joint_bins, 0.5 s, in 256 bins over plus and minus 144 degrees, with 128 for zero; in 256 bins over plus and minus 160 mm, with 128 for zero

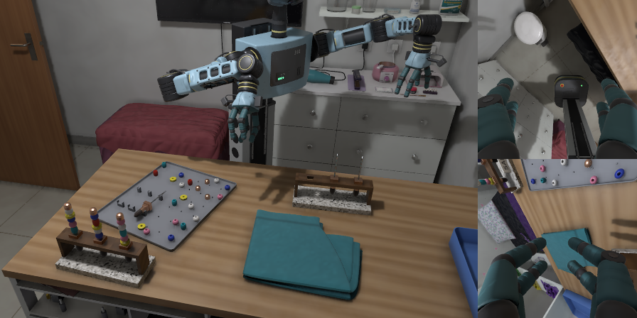R joints 130 99 -108 130 -119 101 95, 406 -477 1097, 40 -46 -79, -19 80 -57, 28, tips 19 -22 131, 19 22 131, -19 22 131, -19 -22 131. L joints 113 27 -95 63 -74 104 -54, 561 184 1140, 0 0 -100, 0 -100 0, 112, tips 19 66 131, 19 -66 131, -19 -66 131, -19 66 131. Torso joints 694. Base. Camera 1225 -1138 1657, -67 53 -52, 62 78 0

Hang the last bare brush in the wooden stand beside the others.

125 134 139 108 133 133 139 63 128 128 128 128 128 128 128 128 128 128 128 128 128 128 128 128 128 128 128 255 128 128 128 128 128 128 128 128 128 128 128 128 128 128 128 128
